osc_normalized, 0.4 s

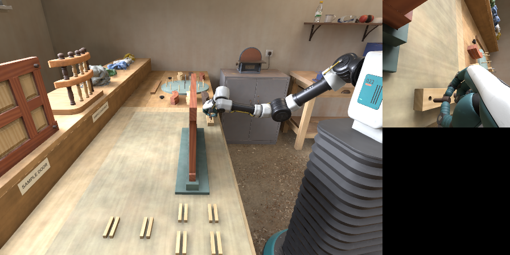R 491 -574 69, -34 -32 -89, 68 -73 0, 2, tips 18 34 106, 18 59 108, 6 44 67, -10 42 59, -22 40 54. Base. Camera 837 611 598, -16 -88 -44, -98 18 1

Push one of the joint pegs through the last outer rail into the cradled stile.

[0.013, 0.020, 0.009, -0.004, -0.056, -0.041, 1.00, 0.000, 0.000, 0.000, 0.000, 0.000, 0.000, 0.000, 0.000, 0.000, 0.000, 0.000, 0.000, 0.000, 0.000, 0.000, 0.000, 0.000, 0.000]
